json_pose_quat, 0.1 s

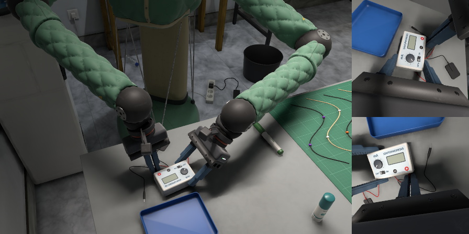R 847 366 24, 10 26 -96, 73 -67 -10, 5. L 828 451 24, 52 -48 -70, -68 -73 0, 65. Camera 1310 597 711, -68 -25 -69, -34 94 0
{"right": {"position": [0.847, 0.366, 0.024], "rotation": [0.098, -0.909, -0.392, -0.100], "gripper": 0.005}, "left": {"position": [0.828, 0.451, 0.024], "rotation": [0.142, 0.860, -0.336, 0.357], "gripper": 0.065}}

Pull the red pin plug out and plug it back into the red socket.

{"right": {"position": [0.848, 0.367, 0.024], "rotation": [0.099, -0.909, -0.393, -0.100], "gripper": 0.017}, "left": {"rotation": [0.142, 0.860, -0.336, 0.358], "gripper": 0.055}}
